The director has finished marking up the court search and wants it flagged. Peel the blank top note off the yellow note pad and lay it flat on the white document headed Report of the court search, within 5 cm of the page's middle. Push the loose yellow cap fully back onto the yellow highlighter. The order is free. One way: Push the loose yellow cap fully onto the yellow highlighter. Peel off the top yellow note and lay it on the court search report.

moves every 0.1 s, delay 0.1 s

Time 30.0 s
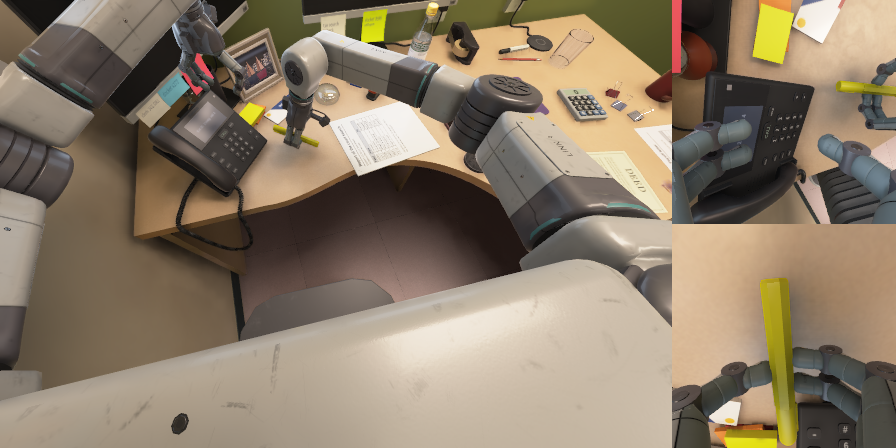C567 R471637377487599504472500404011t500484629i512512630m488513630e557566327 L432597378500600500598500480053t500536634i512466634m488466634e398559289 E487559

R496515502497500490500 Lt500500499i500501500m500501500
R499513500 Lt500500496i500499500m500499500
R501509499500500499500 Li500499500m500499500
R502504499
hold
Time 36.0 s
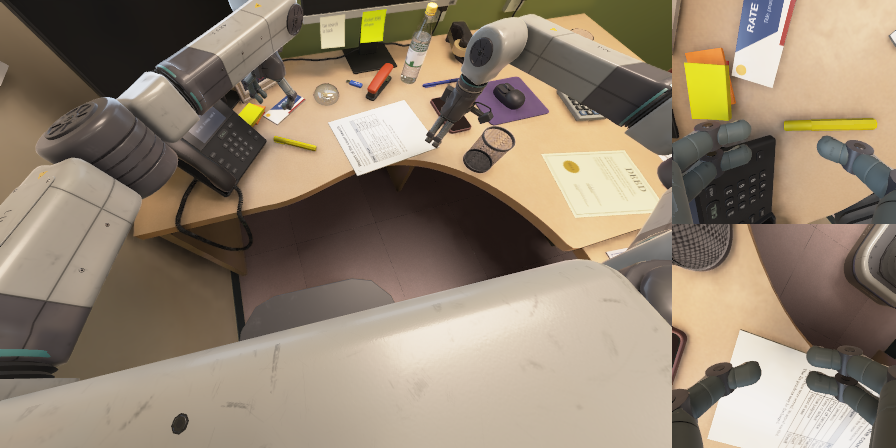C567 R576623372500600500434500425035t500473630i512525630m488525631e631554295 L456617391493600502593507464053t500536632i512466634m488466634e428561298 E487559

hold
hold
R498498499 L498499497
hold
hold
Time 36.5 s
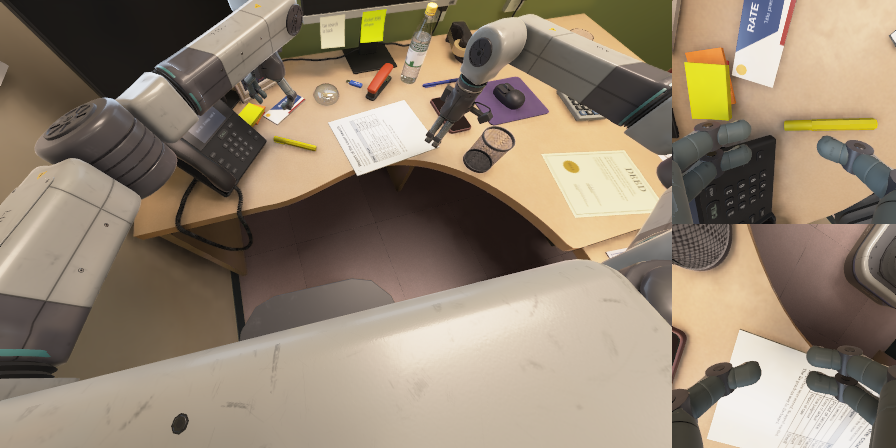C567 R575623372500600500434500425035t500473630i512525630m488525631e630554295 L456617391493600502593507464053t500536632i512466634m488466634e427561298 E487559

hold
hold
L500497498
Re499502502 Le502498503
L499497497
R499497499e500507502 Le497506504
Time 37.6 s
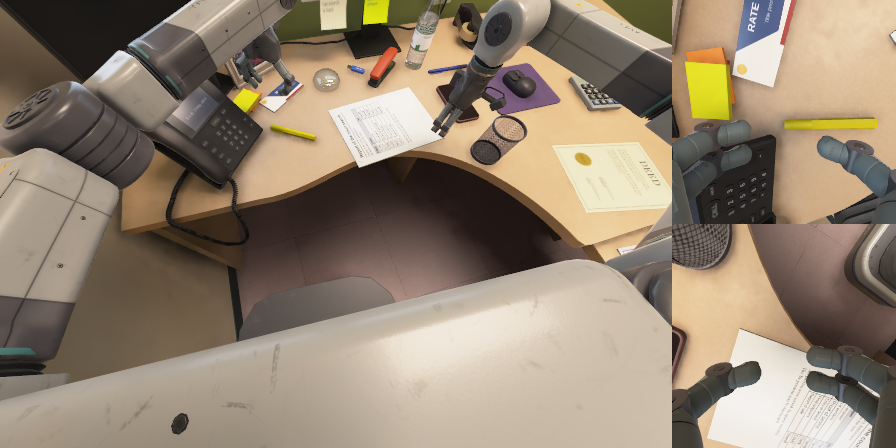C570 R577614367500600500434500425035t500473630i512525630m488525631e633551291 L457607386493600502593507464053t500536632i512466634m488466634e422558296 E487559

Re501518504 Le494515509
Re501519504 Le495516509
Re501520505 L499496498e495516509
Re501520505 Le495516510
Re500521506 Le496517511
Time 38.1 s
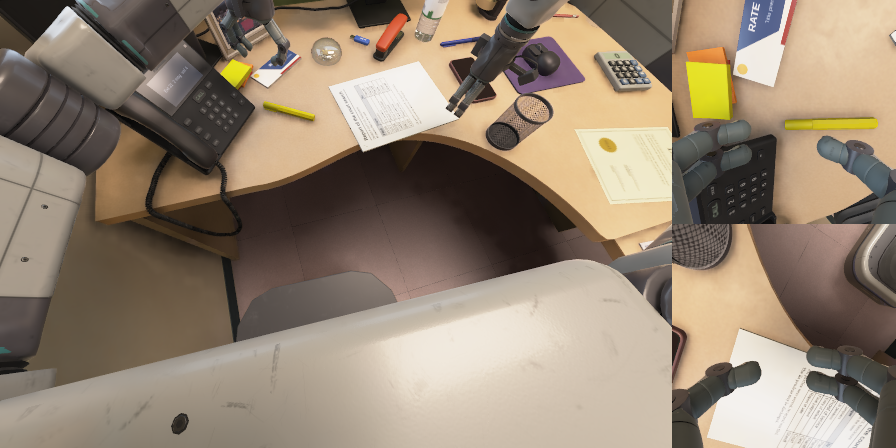C573 R579600359500600501434500425035t500473630i512525630m488525631e636547284 L460593379493600503593507464053t500536632i512466634m488466634e419553292 E487559

Re500522507 Le496518511
Re500522507 Le497517511
Re499523508 L500497498e498517511
Re499523508 Le499517511
Re499523509 Le499517512
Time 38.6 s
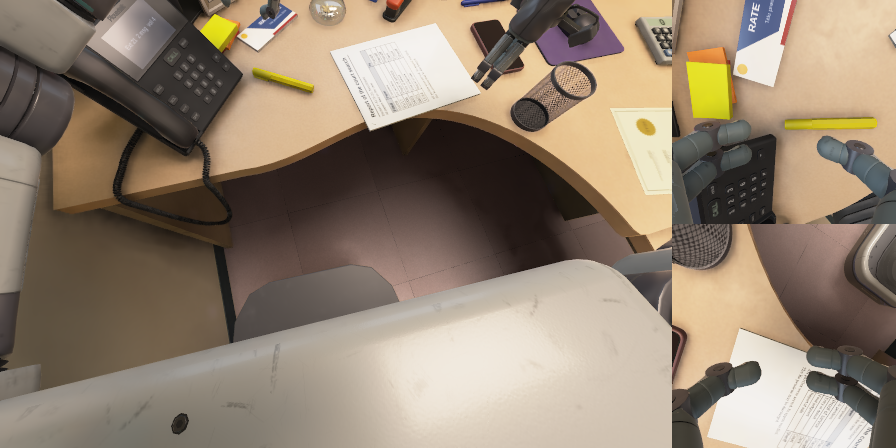C577 R582584349500600500433500426035t500473630i512525630m488525631e639543276 L463577370493600503593507463053t500536632i512466634m488466634e417547289 E487559

Re498524510 Le499517512
R499498499500500500500e498525511 Le498516512
R499498499e498525511 Le496511512
Re497526513 L499499498e494506511
Re497526513 Le495504510
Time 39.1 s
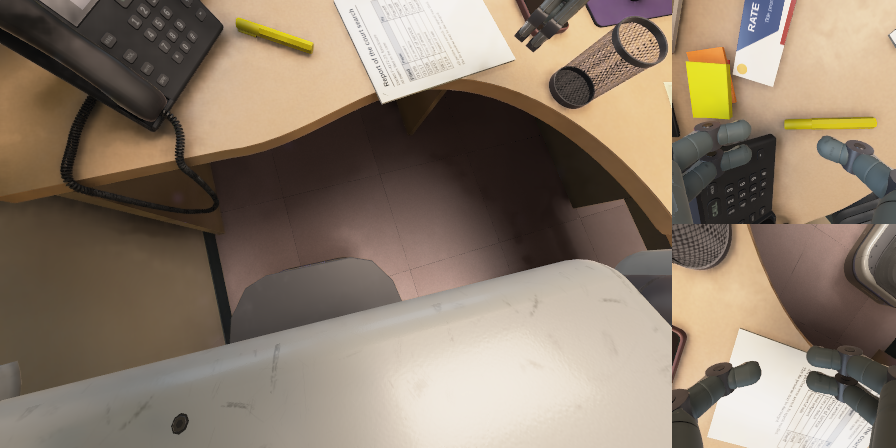C581 R585567339500600501433500426035t500473630i512525630m488525631e641538269 L466560360493600503592507462053t500536632i512466634m488466634e416537286 E487559

Re496524514 Le496504509
R500499498e497520513 Le498504508
Re497517511 L500499499e499503506
R499499499e497512510 L500499499e500501505
Re497507508 Le501502504
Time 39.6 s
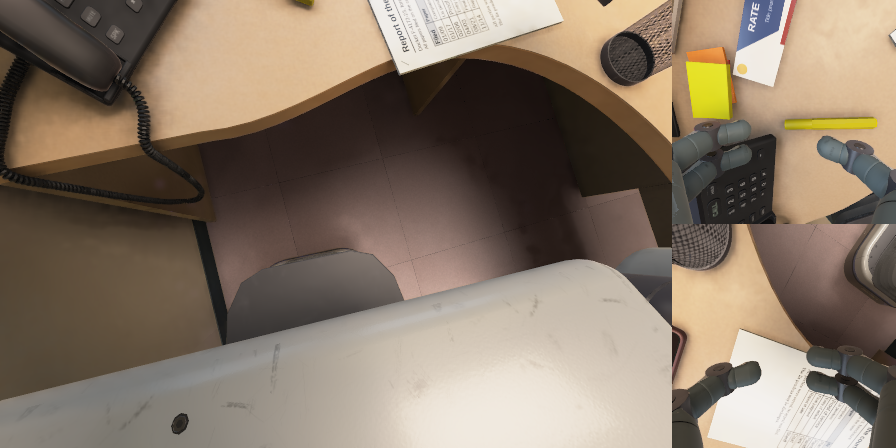C583 R587553330500600501432500427035t500473630i512525630m488525631e642534265 L468546352493600503592507462053t500536632i512466634m488466634e414524282 E487559

R499500499
Re499501504 L499500499e503503503
Le503502502
hold
hold
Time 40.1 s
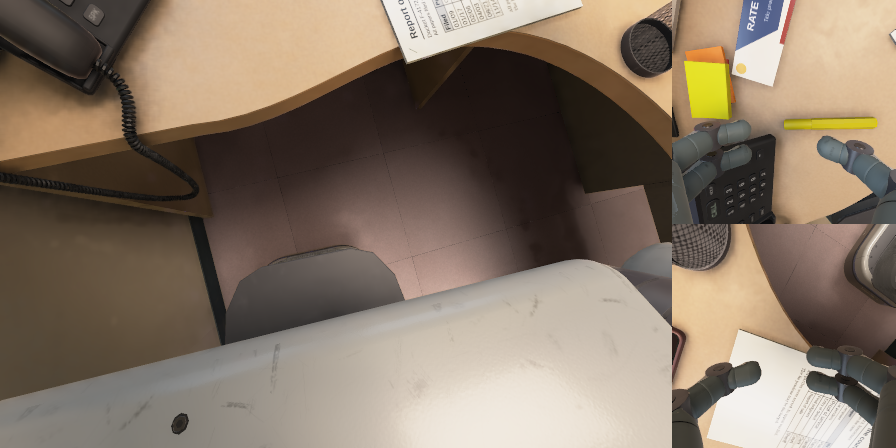C583 R587550329500600501432500427035t500473630i512525630m488525631e643532263 L469543351493600503592507462053t500536632i512466634m488466634e414522281 E487559

L499500498
hold
hold
E502487
E505460
E510426
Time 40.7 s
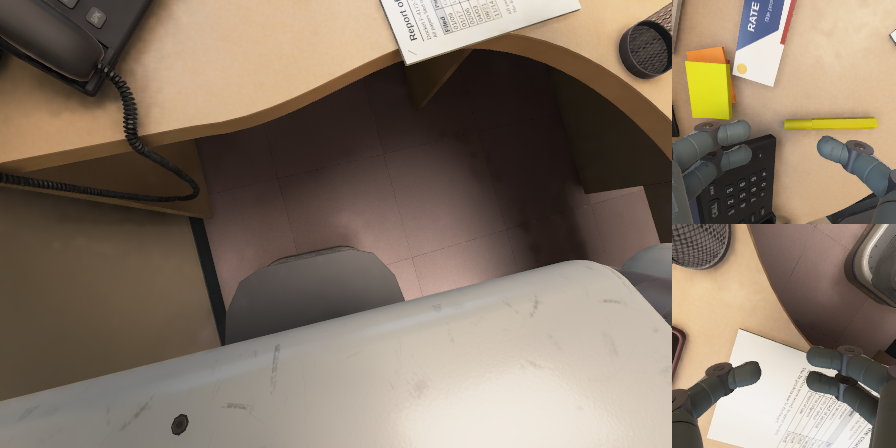C582 R588551328500600501432500427035t500473630i512525630m488525631e643532263 L469544351493600503592507461053t500536632i512466634m488466634e415522281 E487557

E514395
E517374
E518368
E516378
E513404
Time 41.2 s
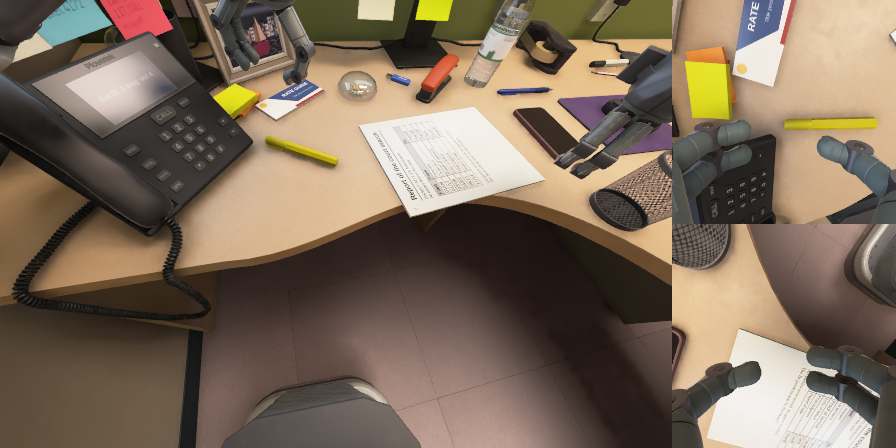C552 R595559311500600501427500432035t500473630i512525630m488525631e645540242 L478552342494600503589507455053t500536632i512466634m488466634e419530276 E492524

E508440
hold
hold
hold
hold
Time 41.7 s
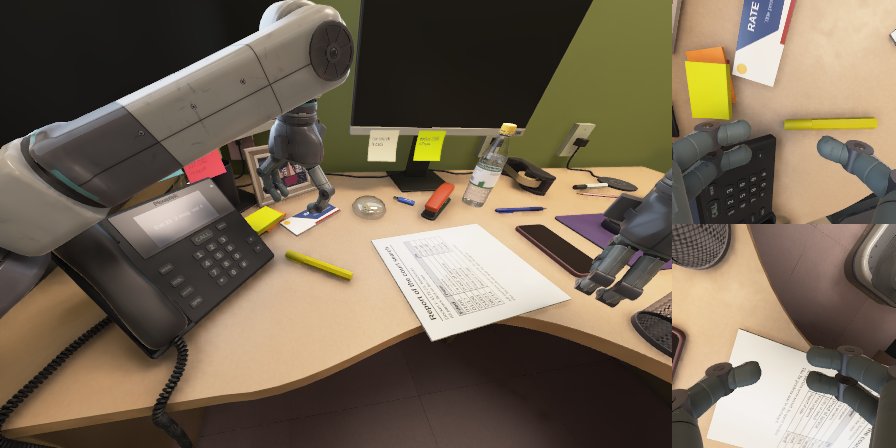C537 R598564305500600500425500434035t500473630i512525630m488525631e646546234 L482557339494600503587507452053t500536632i512466634m488466634e421536275 E494508

hold
hold
L494502503e500497500
L487506508500501500500e495493498
L479510514e493490497
L474513519e493488496
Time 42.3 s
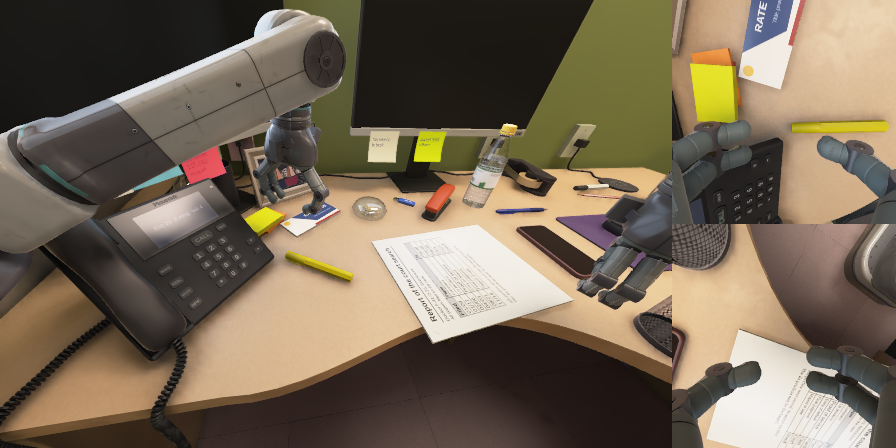C537 R598564304500600500425500434035t500473630i512525630m488525631e646545234 L478560343493600503587507451053t500536632i512466634m488466634e418532274 E494508

L470515522e494492497
L468517523501501500500e496503500
L469518522e499510503
L474517518500501500500e502511503
L480515512e502509502
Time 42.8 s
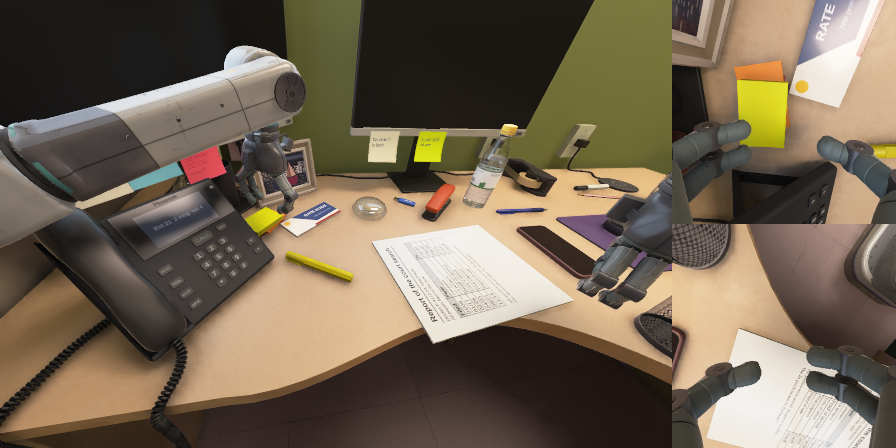C537 R598564304500600500425500434035t500473630i512525630m488525631e646545234 L462569355494600503586507450053t500536632i512466634m488466634e414532273 E494508

L486512507
L492506502
hold
L499499499
hold
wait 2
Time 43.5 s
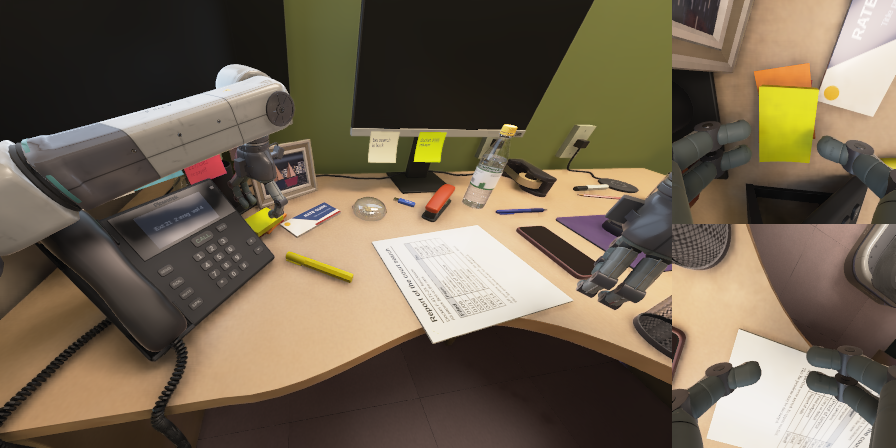C537 R598564304500600500425500434035t500473630i512525630m488525631e646546234 L458573357493600503586507450053t500536632i512466634m488466634e413534273 E494508

hold
L500499499
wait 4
Le505491499
Le505483497
Le506483497
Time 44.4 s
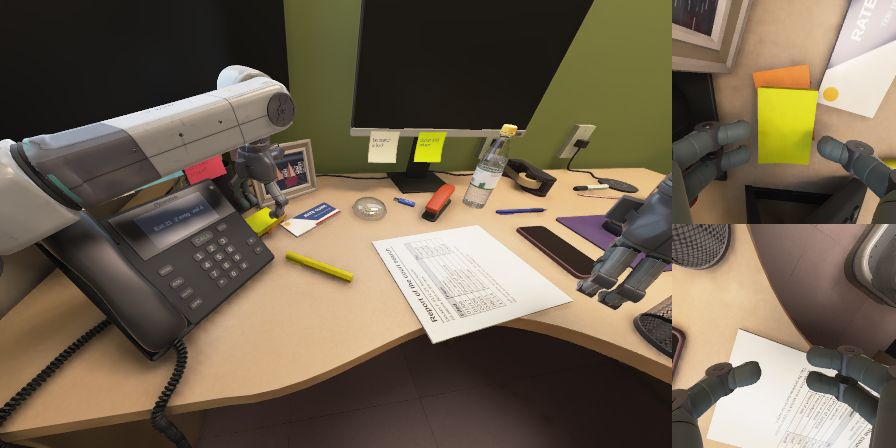C537 R598564304500600500425500434035t500473630i512525630m488525631e646546233 L459573357493600503586507450053t500536632i512466634m488466634e414530272 E494508

hold
hold
hold
L498504498t500501501i500499501m500499501
L498509498
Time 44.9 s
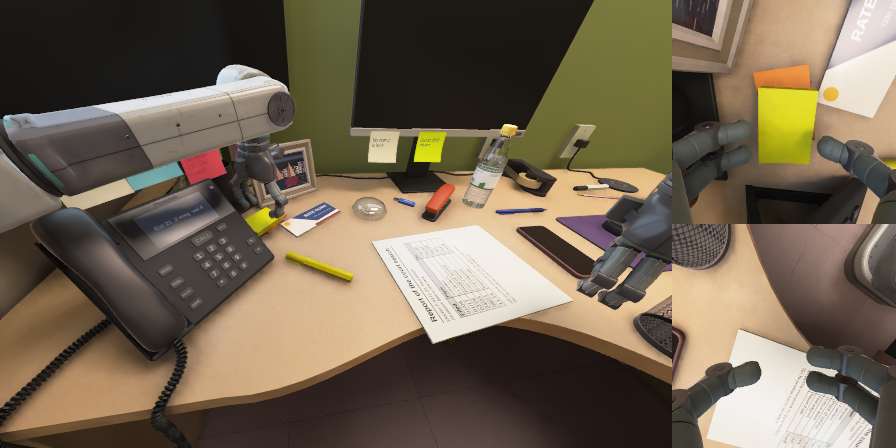C537 R598564304500600500425500434035t500473630i512525630m488525631e646545234 L459573357493600503586507450053t500536633i512466634m488466634e413528272 E494508

L498511498501500500500
L499509498t500500501
L499506498
L499504499e506502503
L499502499
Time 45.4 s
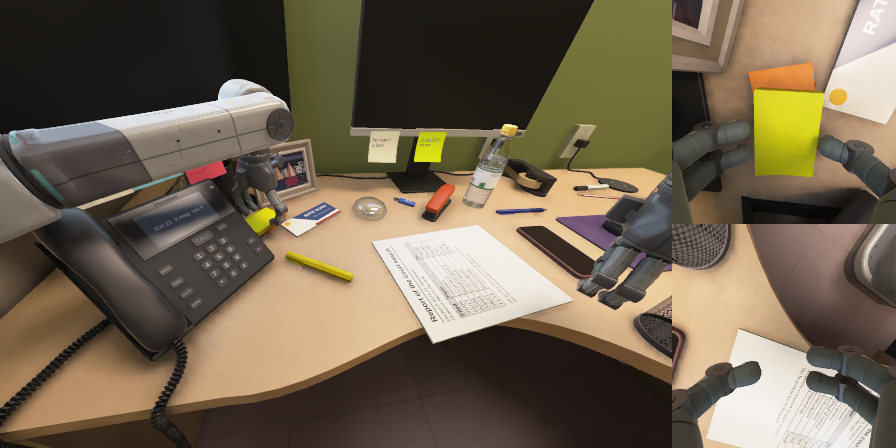C537 R598564304500600500425500434035t500473630i512525630m488525631e646546234 L458579357493600504586508450055t500537634i512465635m488465635e412530272 E494508

hold
hold
hold
Lt500494495i500505496m500505496
hold
Li500505497m500505497
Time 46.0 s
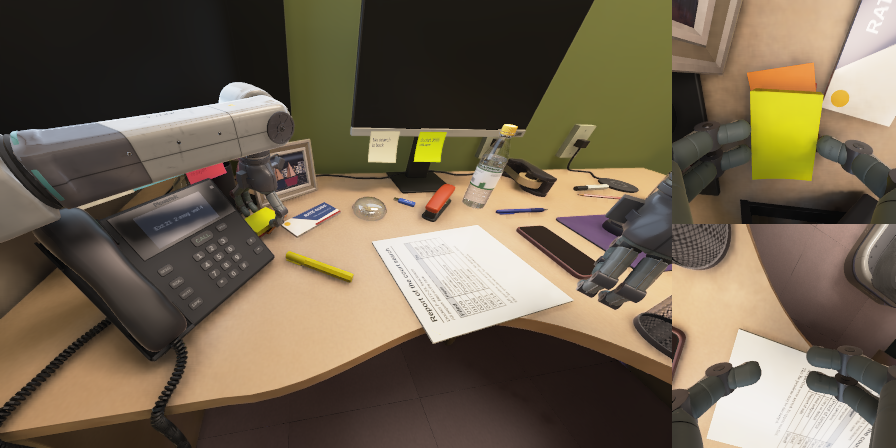C537 R598564304500600500425500434035t500473630i512525630m488525631e646545234 L458579357493600504586508450047t500533631i512468632m488468632e412529271 E494508

Li500504499m500504499
Lt500504503
Li500504499m500504499
Lt500500502i500502499m500502499
Lt500496500i500502499m500502499
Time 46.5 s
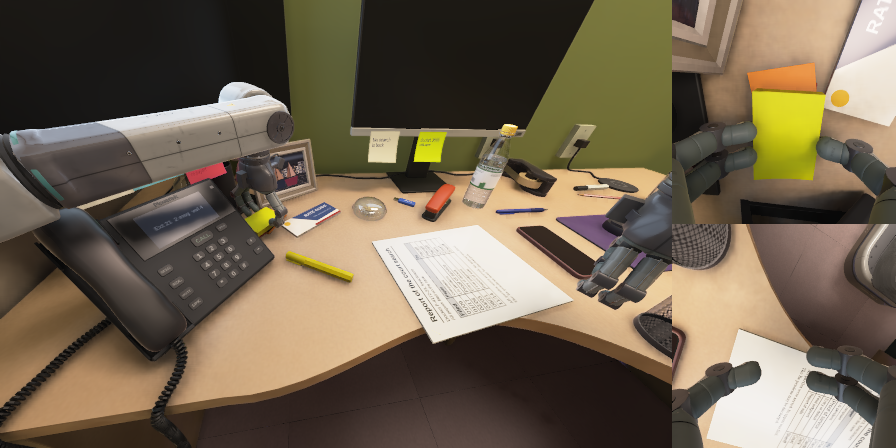C537 R598564304500600500425500434035t500473630i512525630m488525631e646546234 L458579357493600504586508450047t500535632i512471631m488471631e412529272 E494508

hold
Lt500495497i500503499m500503499
hold
hold
Lt500495498i500504499
hold
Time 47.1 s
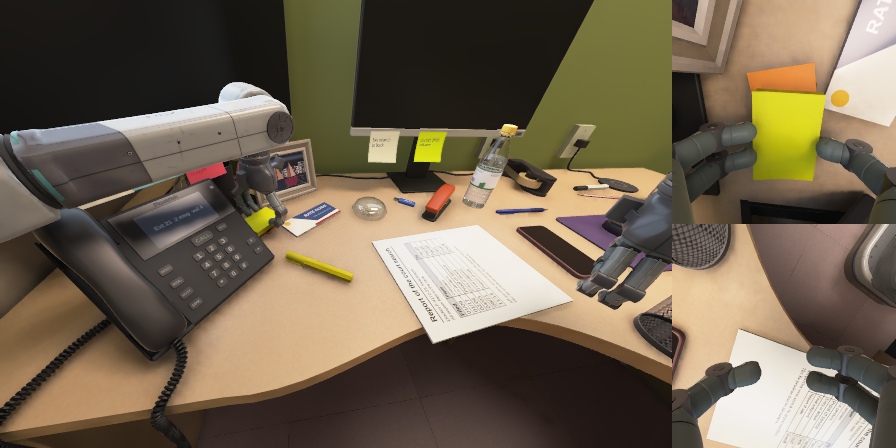C537 R598564304500600500425500434035t500473630i512525630m488525631e646546234 L458579357493600504586508450047t500534631i512471631m488471631e412529272 E494508

Lt500494498i500505499m500505499
hold
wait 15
Lt500492498i500506498m500506498
L499498499499500501500
L499498499495500503500
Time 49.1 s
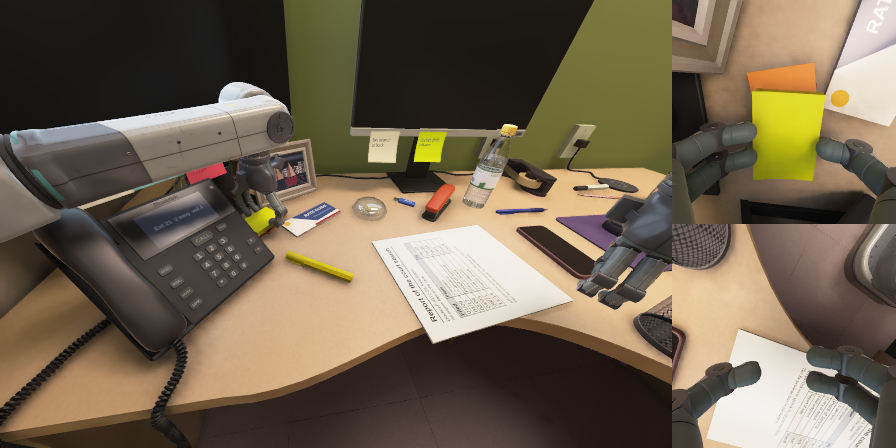C537 R598564304500600500425500434035t500473630i512525630m488525631e646546234 L458579357493600504586508450046t500534631i512471631m488471631e412529272 E494508

L500498500492500504500t500492497
L501498500491500505500
L500498499491500506500
L500499499491500506500
L499499499492500505500
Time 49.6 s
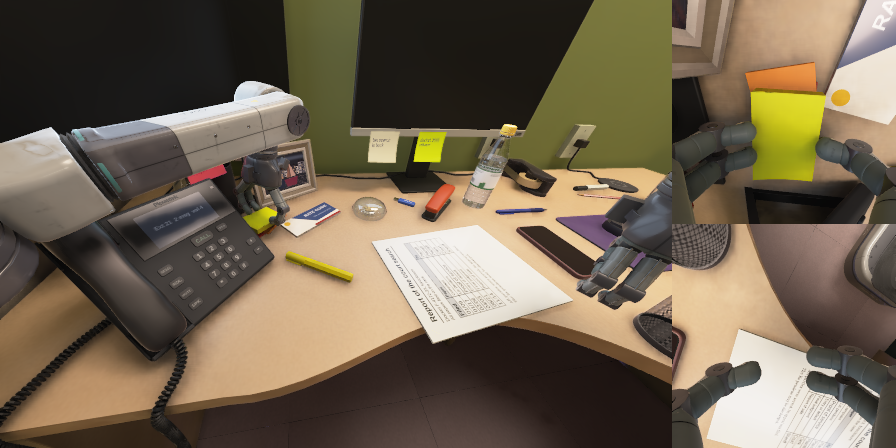C537 R598564304500600500425500434035t500473630i512525630m488525631e646546234 L458578358485598489586507449046t500534630i512470630m488471632e429531276 E494508

L499498498495500503500
L499497497498500502500
L499495497
L499493498
L500491497
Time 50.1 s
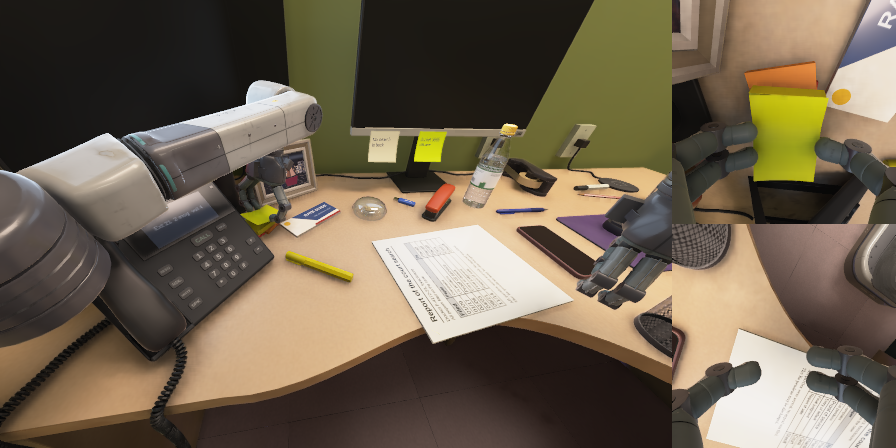C537 R598564304500600500425500434035t500473630i512525630m488525631e646545233 L458577358481597483586507449045t500533630i512471631m488472631e439532276 E494508

L500491497
hold
hold
hold
R499498499 L498499495
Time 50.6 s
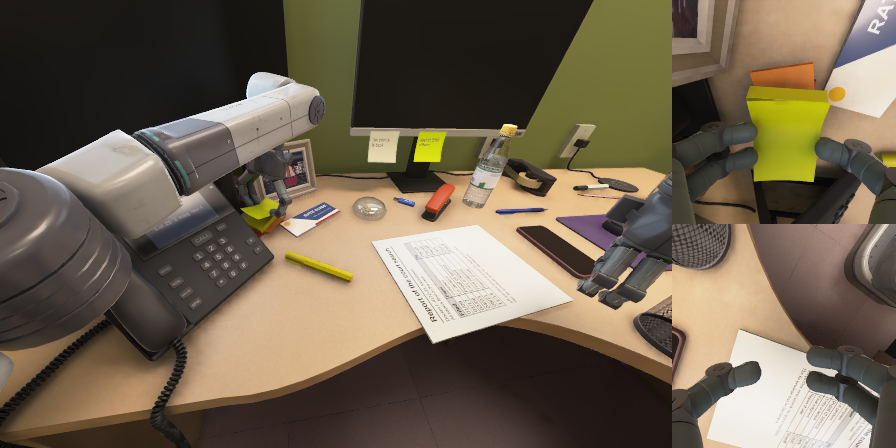C537 R598564304500600500425500434035t500473630i512525630m488525631e646545234 L459574359481597483585508449045t500533630i512471631m488472631e443531276 E494508

hold
hold
hold
hold
L498501497503500498500
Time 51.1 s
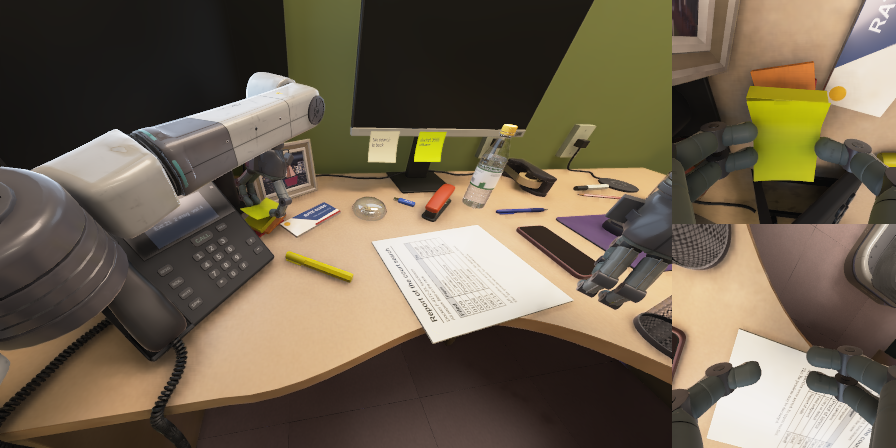C537 R598564304500600500425500434035t500473630i512525630m488525631e646545234 L459574359481597483586508449045t500533630i512471631m488472631e442531276 E494508

L498504496507500496500
L496505494510500494500e448494495
L496506493511500493500
L498506494511500493500
L499505496508500494500
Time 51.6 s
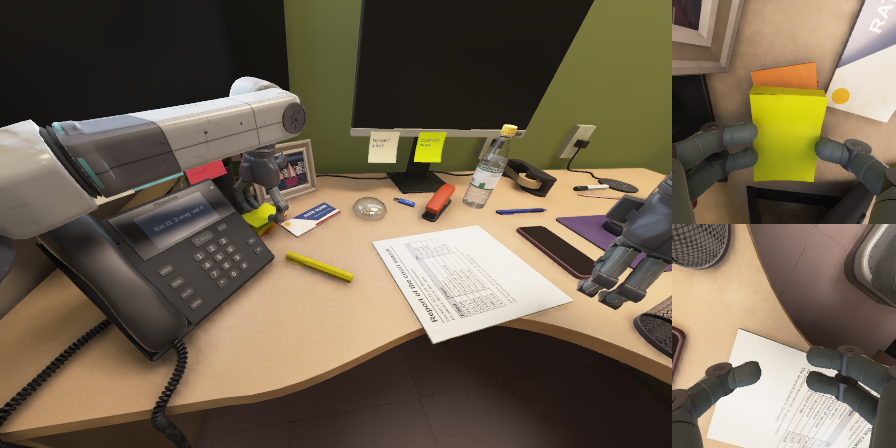C537 R598564304500600501425500434035t500473630i512525630m488525631e646546234 L458578358490600500586508450045t500533630i512471631m488472631e417528273 E494508

L500502497505500496500
hold
hold
hold
hold
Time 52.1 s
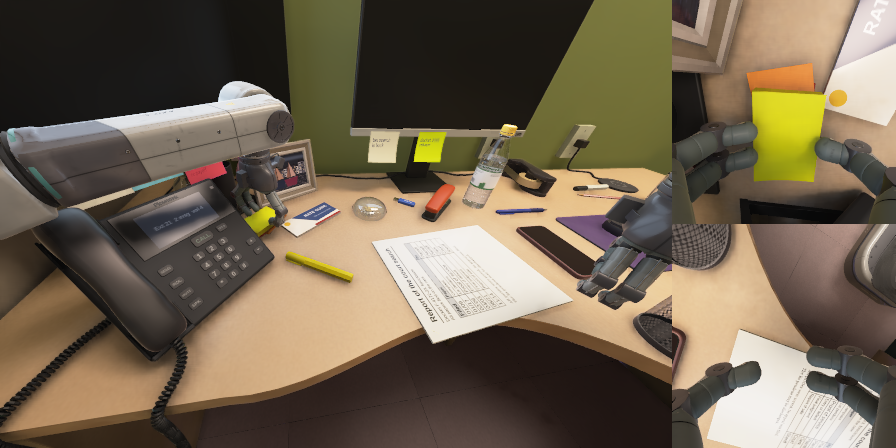C537 R598564304500600500425500434035t500473630i512525630m488525631e646546233 L458579357494600504586508450045t500533630i512471631m488472631e412529271 E494508

hold
L498500499498500499500t500489496i500509497m500509497
L498501499496500498500t500485494i500512495m500512495
L499500500494500500500t500484494
L500499500493500503500i500512495m500512495
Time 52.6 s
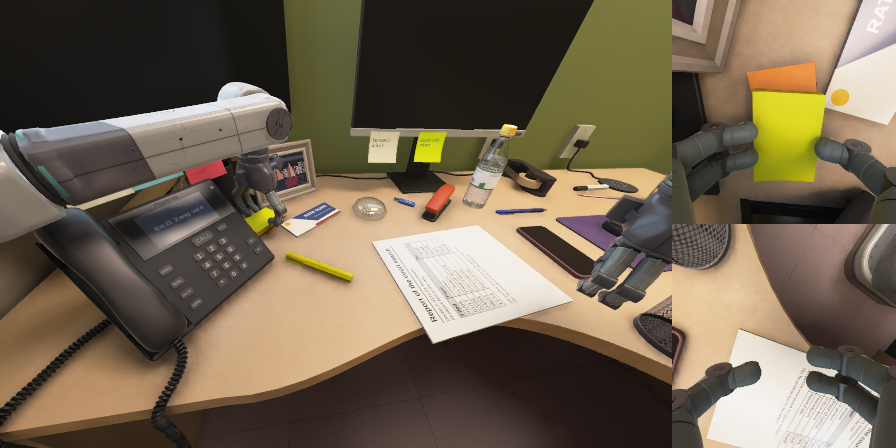C537 R598564304500600500425500434035t500473630i512525630m488525631e646546234 L458579357495600499587504450044t500533630i512472630m488472631e415530273 E494508

L501498499492500505500
L500498499491500505500
L500499499491500506500
L499500499491500506500
L499499497
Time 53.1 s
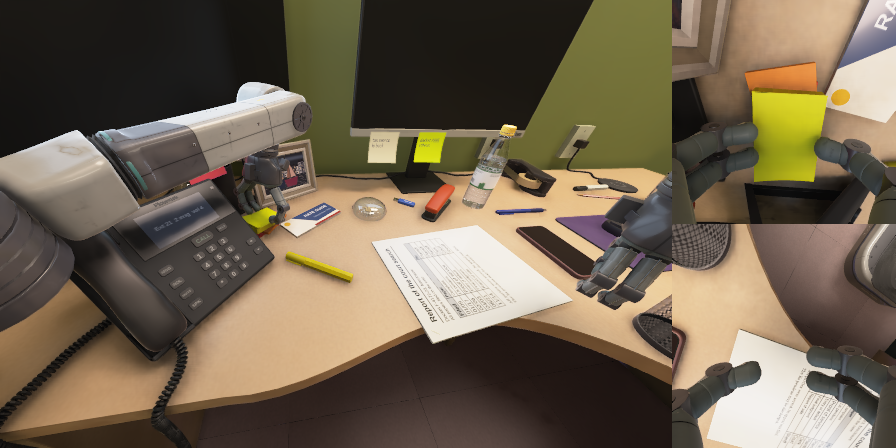C537 R598564305500600501425500434035t500473630i512525630m488525631e646546234 L458578358486597483586504450044t500533630i512472630m488472631e435532276 E494508

L499499496498500501500
L498497497
L499495497
L500494497t500491497i500506499m500506499
L499493496t500499501i500503501m500503501
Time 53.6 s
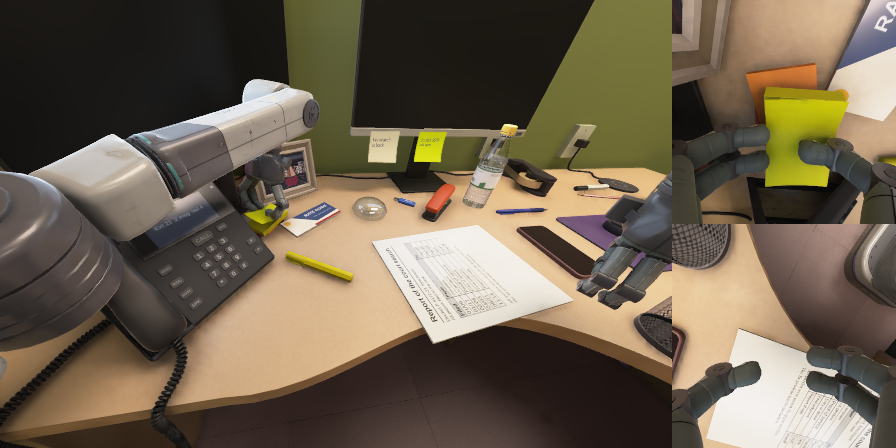C537 R598564304500600500425500434035t500473630i512525630m488525631e646545233 L459576358485597481586503449018t500518625i512483626m488483626e441532276 E494508

Lt500504503i500499502m500499502
Lt500507504i500497503m500497503
Lt500506502
Lt500503502i500495502m500495502
Lt500505501i500490501m500490501
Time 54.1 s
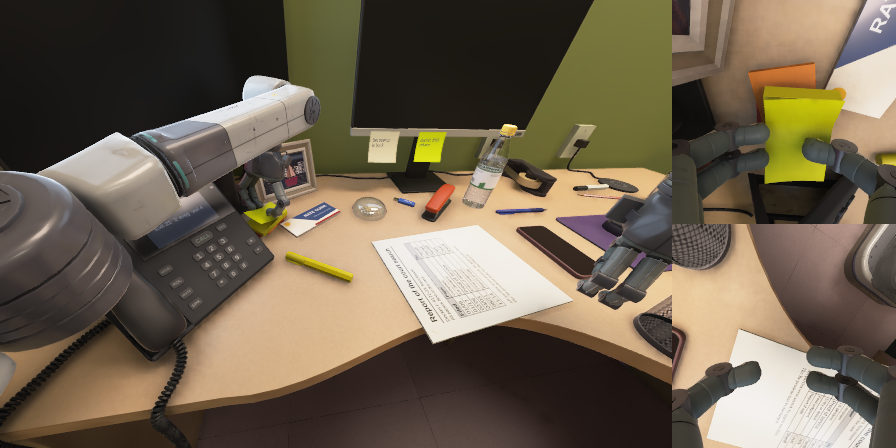C537 R598564304500600500425500434035t500473630i512525630m488525631e646546233 L459576359485597481586504449027t500524629i512480630m488480630e442532276 E494508

Li500490501m500490501
Li500491501m500491501
Li500494500m500494500
Lt500501500m500497500
Li500499500m500499500
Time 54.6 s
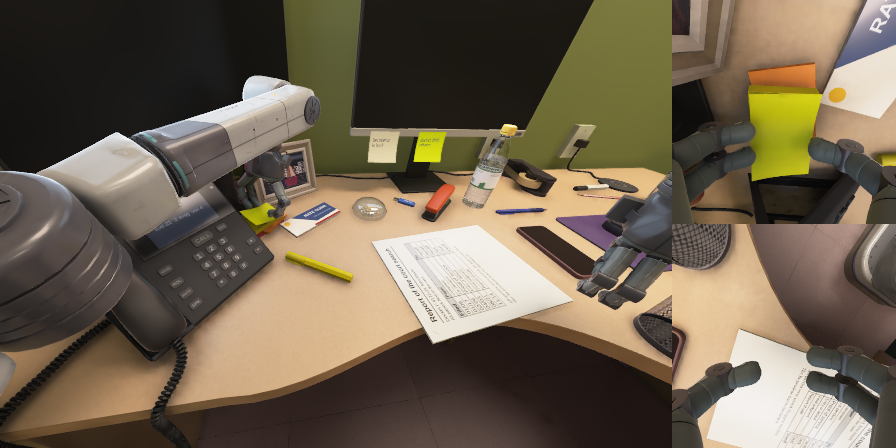C537 R598564304500600500425500434035t500473630i512525630m488525631e646546233 L459576359485597481586504449042t500528629i512469631m488468631e442532276 E494508

Li500501500m500501500
Li500502500m500502500
L499499496501500500500t500505501i500497500m500497500
L499499496503500499500i500496500
L499500495506500497500i500495500m500496500
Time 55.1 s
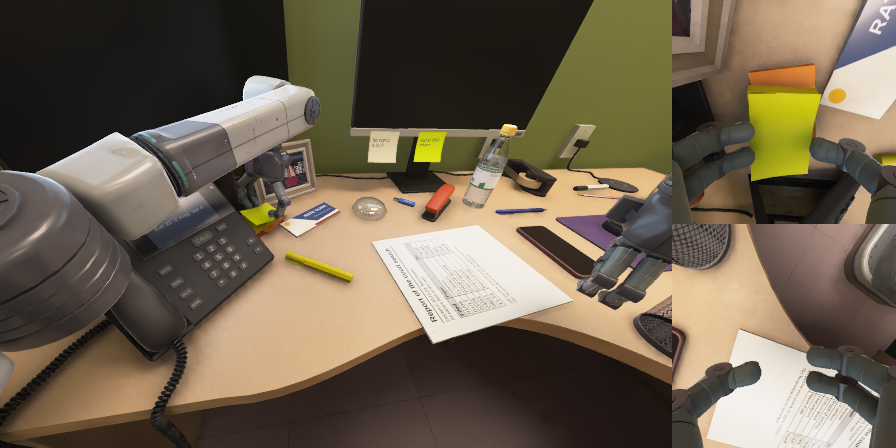C537 R598564304500600500425500434035t500473630i512525630m488525631e646545233 L459576359485597483586504450047t500531630i512467631m488467631e439531276 E494508

L499501494509499496500
L499501494510499495500
L501501495510499495500i500500501m500500501
L501502496509499495500
L500503497506500496500i500501501m500501501
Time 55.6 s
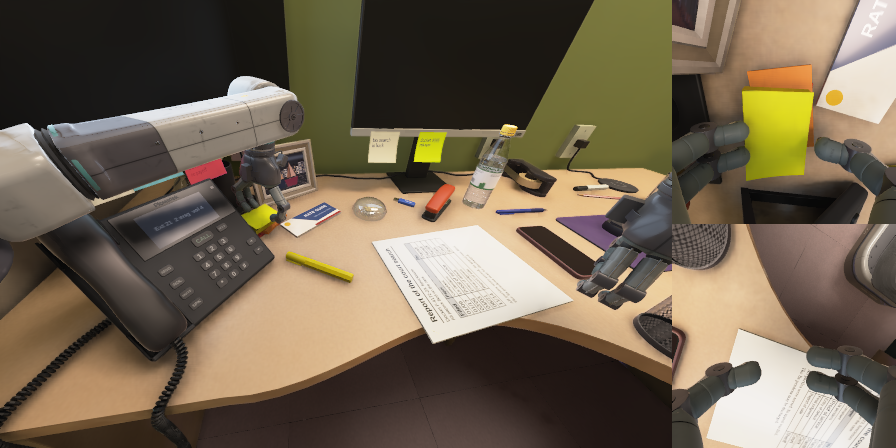C537 R598564304500600500425500434035t500473630i512525630m488525631e646546234 L459577357493600500587506452051t500533630i512465632m488465632e416529273 E494508

L499503498504500498500i500501500m500502500
Li500502500
Lm500502500
hold
Lm500502500
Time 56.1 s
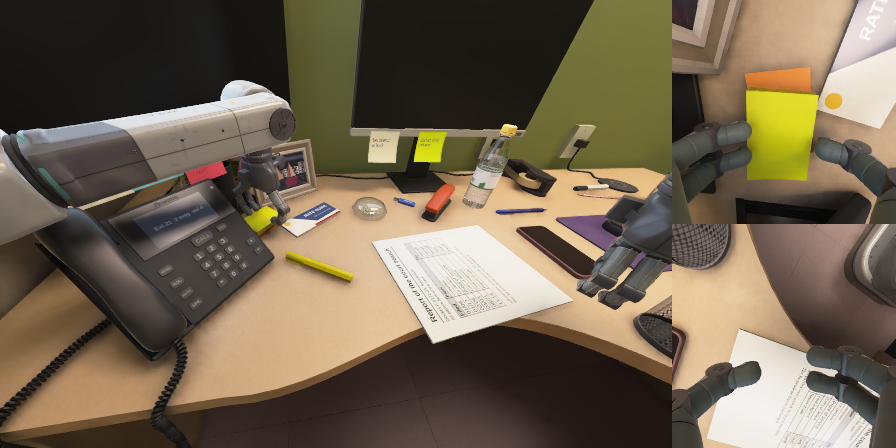C537 R598564304500600500425500434035t500473630i512525630m488525631e646546234 L459578357494600503588506452049t500533630i512467632m488467632e413530272 E494508

Lt500502502i500498503m500499503
L500498498t500505508i500492511m500493511
L500496498t500509513i500489515m500490515
L500495498i500491513m500492513
L499497498i500493508m500494508
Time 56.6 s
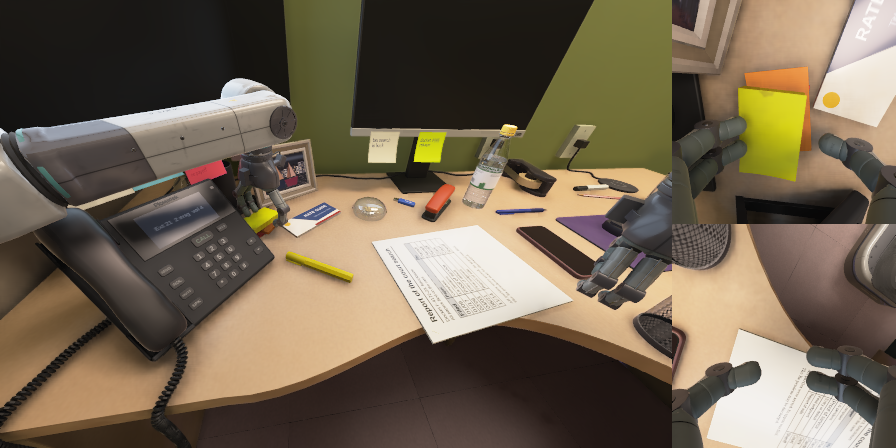C537 R598564304500600501425500434035t500473630i512525630m488525631e646546234 L460577357494600503587506452068t500542642i512456646m488457646e413529272 E494508

L499497499i500497504m500499501
L499497499i500499502m500502498
L499497499i500502499
L498497499t500501500i500504497m500501498
Li500504496
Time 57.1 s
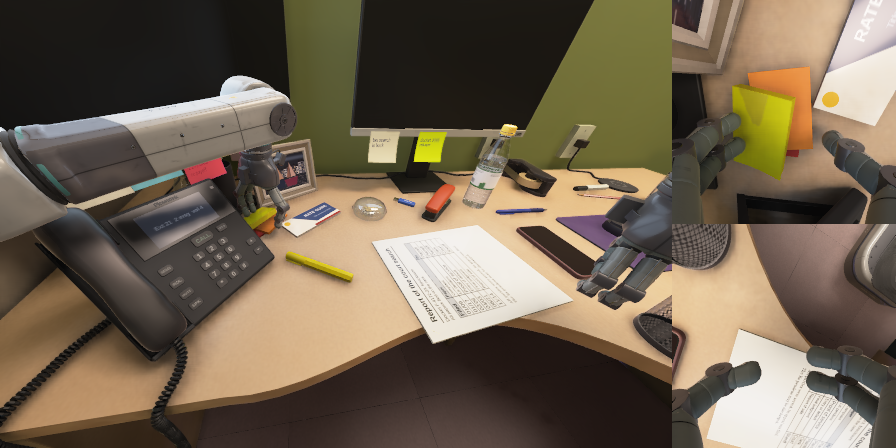C537 R598564304500600500425500434035t500473630i512525630m488525631e646546234 L460576357494600503587506452070t500543644i512455648m488457646e413529272 E494508

L499498498
hold
hold
L502498498
L504498497
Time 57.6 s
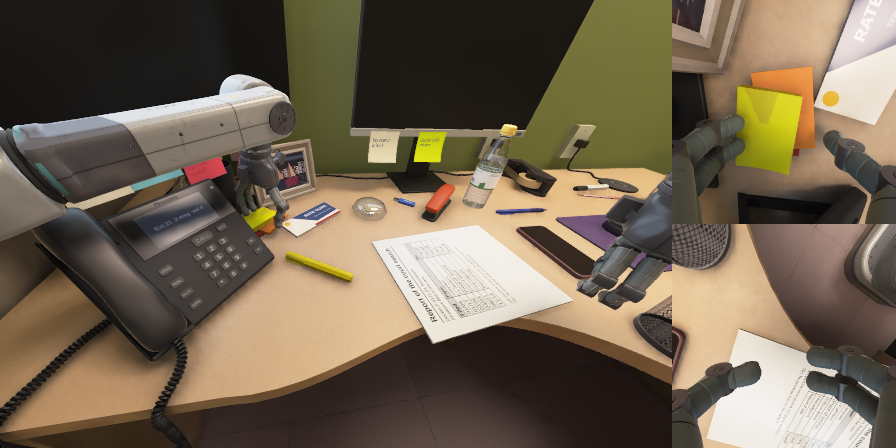C537 R598564304500600500425500434035t500473630i512525630m488525631e646546234 L460576357494600503588506452070t500544644i512457645m488457646e414529272 E494508

L506498497e508499501
L506497497
L504495497
L503494498
L501492498
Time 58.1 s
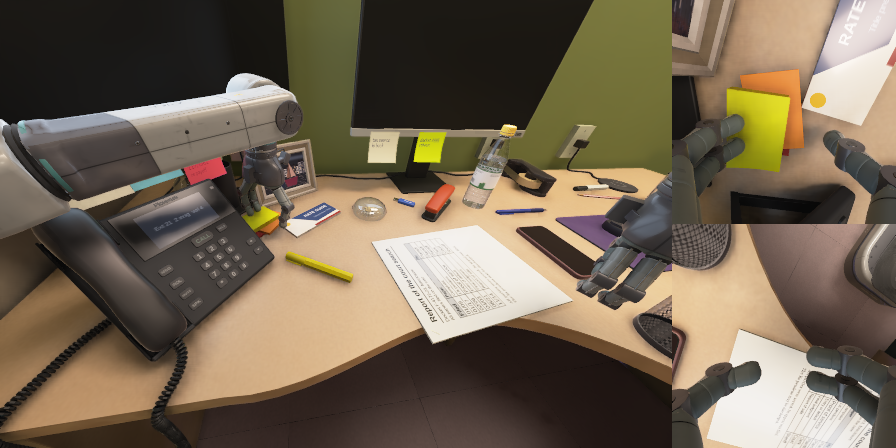C537 R598564304500600500425500434035t500473630i512525630m488525631e646546234 L463575357494600503588506452070t500544644i512457645m488457645e415528272 E494508

L500492498
L499494498
hold
hold
hold
Le506497500
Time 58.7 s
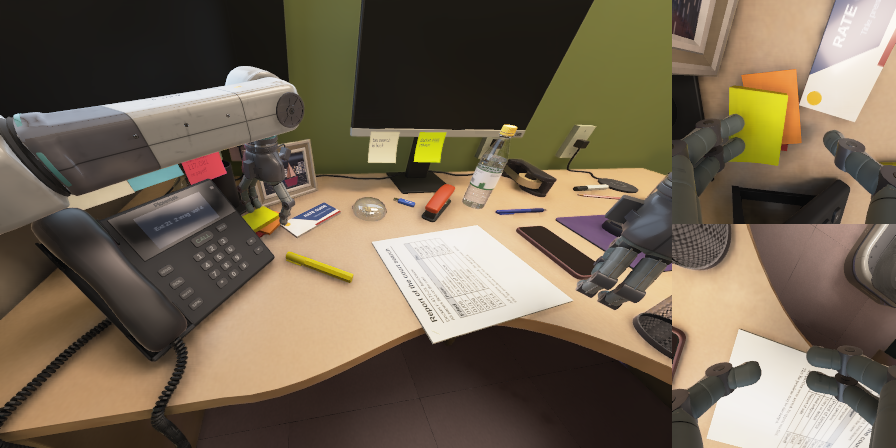C537 R598564304500600500425500434035t500473630i512525630m488525631e646546234 L463573356494600503587506452070t500544644i512457645m488457645e415527272 E494508

Le508487497
Le510483496
Le512483496
Le514482497
Re499502505 Le516482496
